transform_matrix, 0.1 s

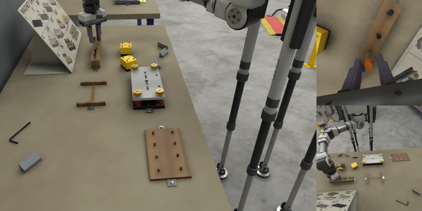R 817 -181 88, 0 0 -100, 80 61 0, 28. Base. Camera 688 1062 608, -10 -81 -58, -99 11 2
matrix: -0.607 0.795 0.000 0.817 0.795 0.607 0.001 -0.181 0.001 0.000 -1.000 0.088; gripper: 0.028
base: 0.000 0.000 0.000

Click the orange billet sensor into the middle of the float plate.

matrix: -0.606 0.796 0.001 0.817 0.796 0.606 0.001 -0.181 0.000 0.002 -1.000 0.088; gripper: 0.000
